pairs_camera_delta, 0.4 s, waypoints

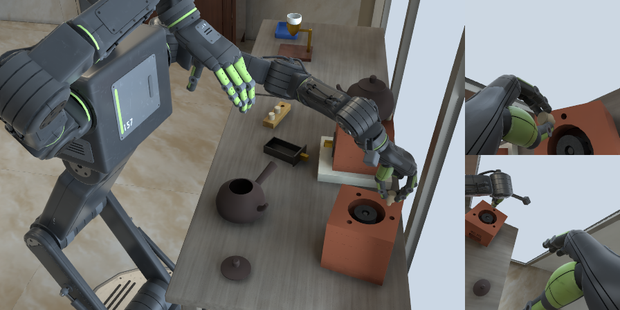R -23 -113 927, 0 79 61, 90 27 -35, 96, tips 15 -12 123, 21 106 124, 4 106 125, -13 107 122, -28 104 102. L 354 88 1139, 0 78 63, -100 -4 4, 13, tips 15 -33 124, 24 -60 125, 6 -63 125, -10 -43 56, -22 -42 51. Base. Camera 984, 0 -79 -62

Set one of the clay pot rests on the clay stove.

R: position x=+0 y=+0 z=+0 rotation rx=+0.1 ry=+0.0 rz=+0.0 | L: position x=+10 y=+21 z=-3 rotation rx=-0.5 ry=+0.3 rz=-0.4 grip=-13 thumb thumb_x=+1 thumb_y=-12 thumb_z=-4 index index_x=-1 index_y=+4 index_z=-2 middle middle_x=+0 middle_y=+9 middle_z=-4 ring ring_x=+0 ring_y=+0 ring_z=+0 little little_x=+0 little_y=+0 little_z=+0 | base forward=+0 left=+0 turn_left=+0.0
